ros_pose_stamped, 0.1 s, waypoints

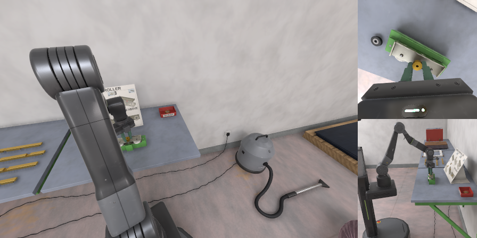R 532 -95 941, 0 0 -100, 26 -97 0, 24. Base. Camera -95 -47 1503, 67 -43 -60, -54 -84 0
pose: {position: {x: 0.5323, y: -0.0946, z: 0.9414}, orientation: {x: 0.991, y: 0.132, z: -0.001, w: 0.001}}
gripper: {position: 0.0243}
base: {forward: 0.0000, left: 0.0000, turn_left: 0.000}

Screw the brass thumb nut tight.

pose: {position: {x: 0.5324, y: -0.0943, z: 0.9413}, orientation: {x: 0.991, y: 0.130, z: -0.001, w: 0.001}}
gripper: {position: 0.0599}
base: {forward: 0.0003, left: -0.0008, turn_left: 0.000}
